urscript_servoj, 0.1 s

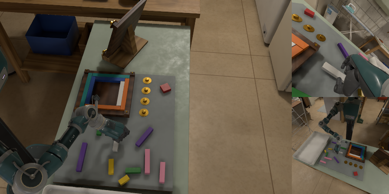R joints 61 29 -90 101 25 -73 81, 537 2 32, 0 0 -100, 100 3 0, 17, tips 17 24 106, 17 69 108, 6 44 74, -10 40 66, -22 39 59. Torso joints 731. Base. Camera 736 -572 1144, -7 59 -81, 99 11 -1
servoj([1.0617, 0.5070, -1.5634, 1.7710, 0.4342, -1.2794, 1.4128])
rq_move(209)
set_thumb([0.017, 0.024, 0.106])
set_index([0.017, 0.069, 0.108])
set_middle([0.006, 0.044, 0.074])
set_ring([-0.010, 0.040, 0.066])
set_little([-0.022, 0.039, 0.059])
set_torso([0.731])
set_base([0.000, 0.000, 0.0000])

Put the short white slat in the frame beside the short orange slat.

servoj([1.0475, 0.5000, -1.5678, 1.7542, 0.4186, -1.2667, 1.4170])
rq_move(226)
set_thumb([0.018, 0.029, 0.106])
set_index([0.018, 0.064, 0.108])
set_little([-0.021, 0.039, 0.059])
